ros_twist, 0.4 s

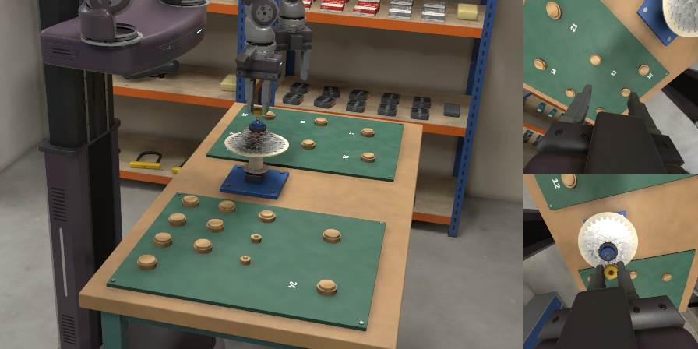R 346 -39 196, 1 -1 -100, 100 9 0, 25. L 344 217 198, 1 0 -100, -83 -56 -1, 67. Base. Camera 863 -1600 793, -28 86 -42, 95 32 4

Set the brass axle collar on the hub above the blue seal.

right_twist: {linear: {x: -0.008, y: 0.030, z: -0.020}, angular: {x: 0.00, y: -0.01, z: 0.00}}
right_gripper: {position: 0.014}
left_twist: {linear: {x: 0.000, y: 0.001, z: 0.000}, angular: {x: 0.00, y: 0.00, z: 0.00}}
left_gripper: {position: 0.067}
cmd_vel: {linear: {x: 0.000, y: 0.000}, angular: {z: 0.000}}
